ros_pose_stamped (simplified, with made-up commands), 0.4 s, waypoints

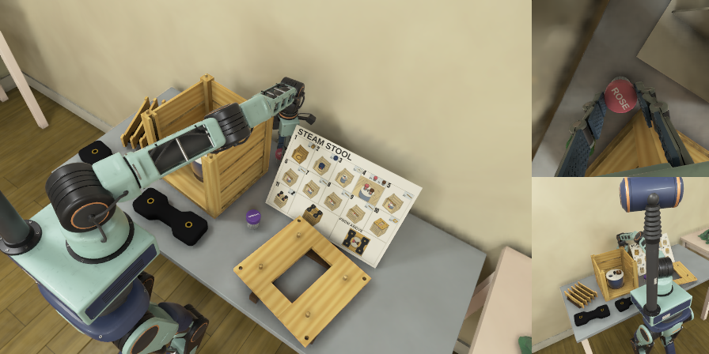R 712 -89 70, 0 0 -100, -70 -72 0, 46. Base. Camera -162 -535 1116, 55 32 -78, 56 -82 6
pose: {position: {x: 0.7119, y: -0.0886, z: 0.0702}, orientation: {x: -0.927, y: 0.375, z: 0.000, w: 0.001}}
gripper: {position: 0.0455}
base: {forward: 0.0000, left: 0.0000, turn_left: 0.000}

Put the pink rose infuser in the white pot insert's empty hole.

pose: {position: {x: 0.7168, y: -0.0818, z: 0.1430}, orientation: {x: -0.927, y: 0.376, z: -0.001, w: 0.001}}
gripper: {position: 0.0357}
base: {forward: -0.0001, left: -0.0004, turn_left: 0.000}
